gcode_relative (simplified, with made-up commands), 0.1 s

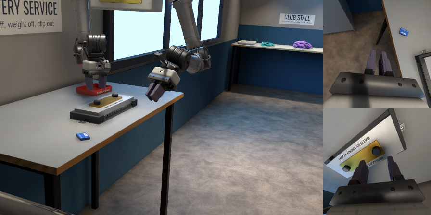R 340 9 127, 0 0 -100, 88 -48 0, 50. L 494 301 155, 64 -31 -70, -44 -90 0, 12. Base. Camera 1593 650 442, -92 -26 -27, -29 96 5

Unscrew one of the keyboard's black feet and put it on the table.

M100 (base) 2.4 -0.3 0.1
